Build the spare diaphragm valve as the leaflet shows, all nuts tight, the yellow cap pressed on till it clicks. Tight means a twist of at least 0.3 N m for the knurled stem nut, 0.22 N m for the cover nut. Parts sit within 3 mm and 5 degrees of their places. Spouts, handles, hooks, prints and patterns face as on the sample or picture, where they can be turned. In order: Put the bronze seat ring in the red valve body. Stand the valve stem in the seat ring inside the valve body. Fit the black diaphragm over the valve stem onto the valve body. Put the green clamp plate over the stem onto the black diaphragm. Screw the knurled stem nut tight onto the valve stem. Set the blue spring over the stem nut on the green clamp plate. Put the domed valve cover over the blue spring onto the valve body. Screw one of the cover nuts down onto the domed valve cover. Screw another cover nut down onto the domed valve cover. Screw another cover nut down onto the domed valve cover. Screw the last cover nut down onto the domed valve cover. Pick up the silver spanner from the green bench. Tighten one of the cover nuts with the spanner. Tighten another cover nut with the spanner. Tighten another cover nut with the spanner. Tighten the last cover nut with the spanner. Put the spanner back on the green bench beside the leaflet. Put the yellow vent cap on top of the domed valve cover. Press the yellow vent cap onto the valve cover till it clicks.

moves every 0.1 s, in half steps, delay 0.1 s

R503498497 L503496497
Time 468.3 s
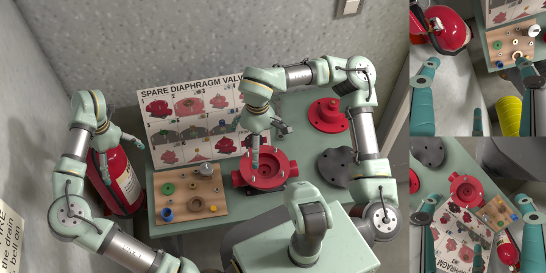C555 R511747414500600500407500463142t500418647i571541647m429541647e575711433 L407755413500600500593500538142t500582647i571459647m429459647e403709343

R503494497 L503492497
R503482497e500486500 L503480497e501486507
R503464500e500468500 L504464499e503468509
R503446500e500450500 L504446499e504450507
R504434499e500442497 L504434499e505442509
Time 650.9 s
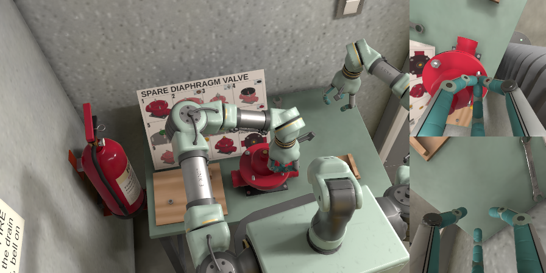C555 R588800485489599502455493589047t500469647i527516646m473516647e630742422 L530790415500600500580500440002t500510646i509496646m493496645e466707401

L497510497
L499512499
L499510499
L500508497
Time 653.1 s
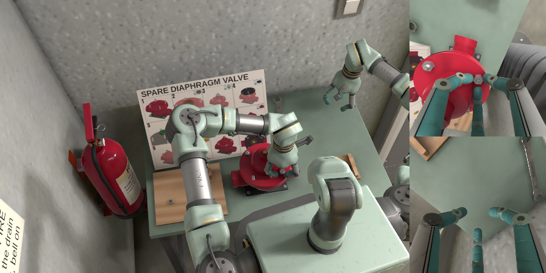C555 R588800485489599502455493589047t500469647i527516646m473516647e630742422 L530795415500600499580499440021t500519647i516491646m484491647e465711402

L523502481
L543500481i497500500
L538500494
L515500516i496506499
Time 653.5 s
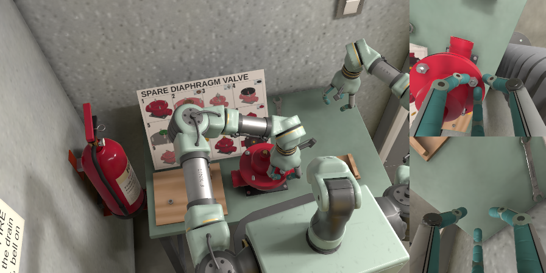C555 R588800485489599501455494589047t500469647i527516646m473516647e630742422 L533795413500600500580500440024t500518647i518485648m484491647e467711402

L491500537i496507498
L478498552i498505499
L474498536i500501500m503497500
L470498506i501499500m506496499
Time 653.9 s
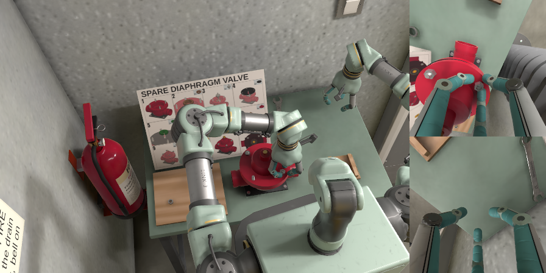C555 R588800485489599502455493589047t500469647i527516646m473516647e630742422 L532795418500600499580499440022t500518647i514493646m477495647e469712402

L467500471i502498500m507498499
L460498455m505496500
L471500455m504494501
L504498472t500494498m501498500
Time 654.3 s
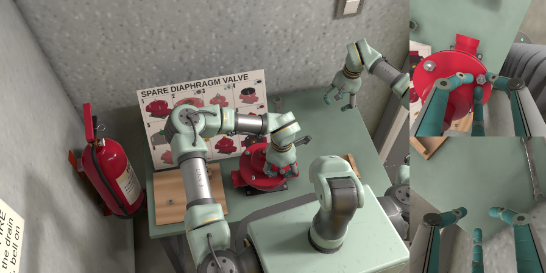C555 R589800485488599501455494589047t500469647i527516646m473516647e630742422 L528796415501600500580499440023t500522648i518493646m485492646e464711402

L536498482i496498500m499500500
L556498486500500500500t500499500i495498500m498501500
L545498498i496502500
L519500517t500501500i496505499
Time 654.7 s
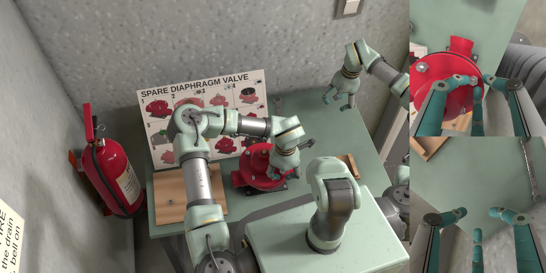C555 R588800485489599502455494589047t500469647i527516646m473516647e630742423 L532795413500600500580500440024t500518647i516482647m485491647e467711402

L492500535i496507499
L478498549i499505499
L472498535i502503500m503498500
L470500506i503501500m508494499
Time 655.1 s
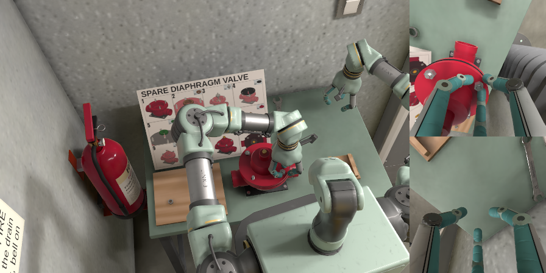C555 R588800484489599502455493589047t500469647i527516646m473516647e630742422 L532795418500600499580499440023t500519646i513491646m476495648e469711402

L467500471
L460498455m505496499
L473498457m503495500
L504498472t500494498m500499500
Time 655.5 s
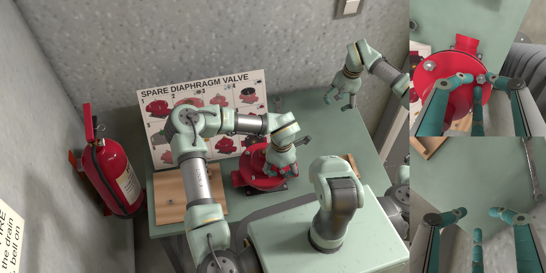C555 R589800485488599501455494589047t500469647i527516646m473516647e630742422 L528796415501600500580499440023t500522648i518493647m486491646e464711402

L536498482m498500501
L556498486t500499500i495498500
L545498498i496502499
L519500515i497505499
